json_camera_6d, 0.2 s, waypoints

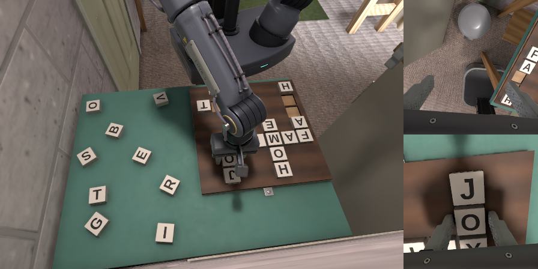R 78 69 633, -2 48 88, -99 9 -7, 53. L 505 -189 536, -1 48 88, -92 33 -20, 110. Base. Camera 615, 1 -48 -88
{"right": {"position": [0.078, 0.069, 0.633], "rotation": [0.117, 0.872, -0.476, -0.993, 0.093, -0.073], "gripper": 0.053}, "left": {"position": [0.505, -0.189, 0.536], "rotation": [0.383, 0.813, -0.440, -0.924, 0.329, -0.196], "gripper": 0.110}, "base": [0.000, 0.000, 0.000]}

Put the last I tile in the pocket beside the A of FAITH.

{"right": {"position": [0.079, 0.063, 0.620], "rotation": [0.117, 0.871, -0.478, -0.993, 0.092, -0.074], "gripper": 0.053}, "left": {"position": [0.505, -0.189, 0.536], "rotation": [0.383, 0.812, -0.441, -0.924, 0.329, -0.196], "gripper": 0.110}, "base": [0.000, 0.000, 0.000]}
